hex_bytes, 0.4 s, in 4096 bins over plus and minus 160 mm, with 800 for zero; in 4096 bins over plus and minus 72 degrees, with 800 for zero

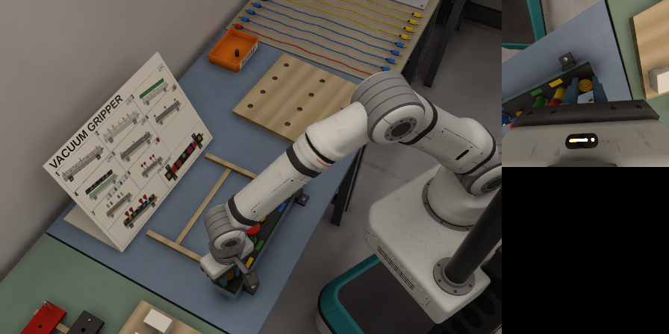R -49 1099 493, 0 100 0, -76 0 -65, 25. Base. Camera 1177, 0 81 59, 100 0 0

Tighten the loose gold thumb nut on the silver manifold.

8008008008007FED57CDF800800800
